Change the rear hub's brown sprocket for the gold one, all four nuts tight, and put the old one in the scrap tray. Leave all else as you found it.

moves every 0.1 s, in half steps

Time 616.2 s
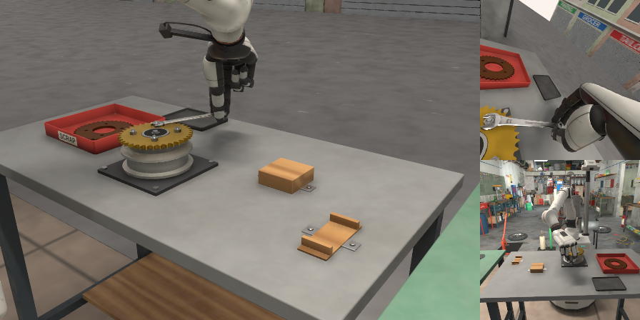C523 R485578505498600509502491600009t521552676i533579678m509585678r486561579l469560572e408483410

R513498436499548498500
R506498447497540499500
R503498454497532499500
R500498460497526499500
R498498467497522499500
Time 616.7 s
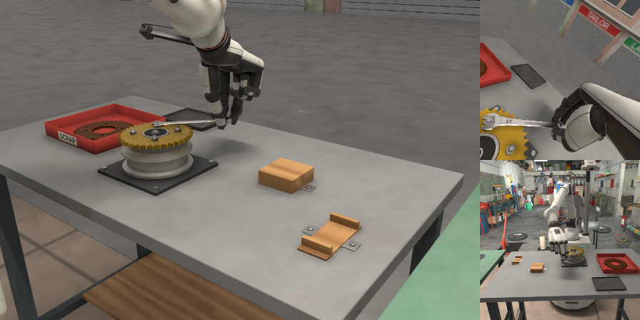C523 R488578491501599510541490591009t522552676i534579678m509586678r486561579l469560572e397476402

R497498474497516499500
R498498482497510499500
hold
hold
R499498498498496501500t508524491i496481492m499484492
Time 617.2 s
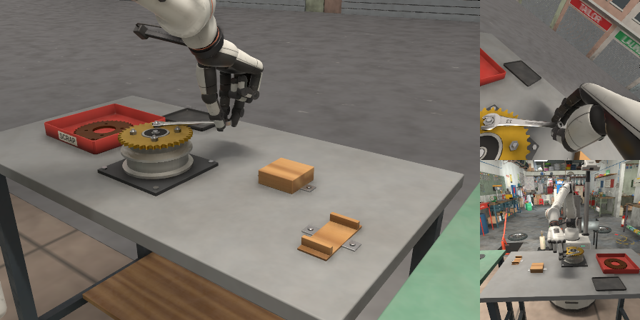C523 R488578488503600509548491587009t522552676i534579678m509586678r486561579l469560572e394475401

R501498502500494500500
R501500504500494500500
R501498504500494500500
R501498504500496500500
R505498502500498500500m499486494
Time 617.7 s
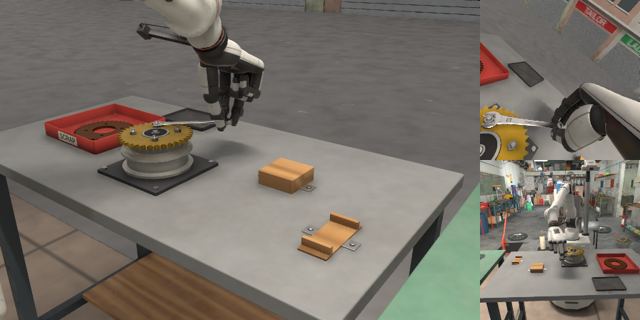C523 R489578489502600509543491590009t522551676i534578678m509584677r486561579l469560572e396476402

R507498502
R511496500
R515496499
R515496501
R518494502
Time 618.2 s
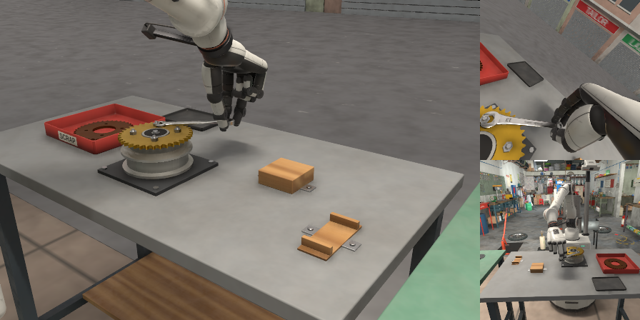C523 R490578490502600509542491590009t523550676i534578678m509583677r486561579l469560572e398477403

R520492501
hold
Rt504524492i496484494m499491496
Rt503518494i497487495m500494497
Rm500494497
